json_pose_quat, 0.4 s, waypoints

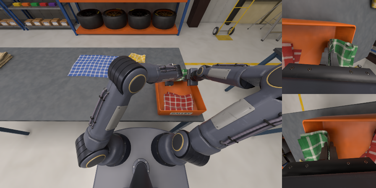R 513 -337 900, 51 5 -86, -86 0 -52, 3. L 514 -192 900, 52 -5 -85, 86 0 52, 4. Base. Head 0 58. Camera 41 -2 1452, 53 0 -85, 0 -100 0
{"right": {"position": [0.513, -0.337, 0.900], "rotation": [0.207, -0.686, 0.677, -0.171], "gripper": 0.003}, "left": {"position": [0.514, -0.192, 0.900], "rotation": [0.207, 0.686, 0.676, 0.173], "gripper": 0.004}, "base": [0.000, 0.000, 0.000], "head": [-0.001, 1.011]}

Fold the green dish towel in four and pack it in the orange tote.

{"right": {"position": [0.499, -0.337, 0.876], "rotation": [0.202, -0.687, 0.677, -0.167], "gripper": 0.001}, "left": {"position": [0.499, -0.192, 0.877], "rotation": [0.202, 0.686, 0.678, 0.169], "gripper": 0.000}}
